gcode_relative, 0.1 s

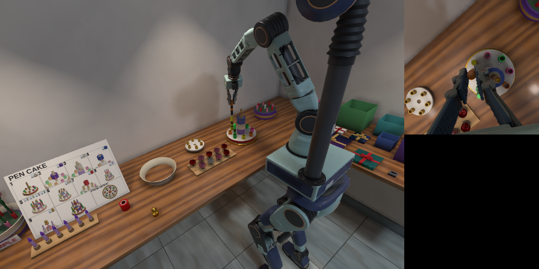R 576 -78 260, 29 -16 -94, -45 -89 1, 15. Base. Camera -317 709 773, 73 -44 -53, -57 -82 -11

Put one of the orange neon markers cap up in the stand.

G91 G1 X-3.4 Y9.0 Z-18.8 A0.3 B0.1 C0.6 S6.2
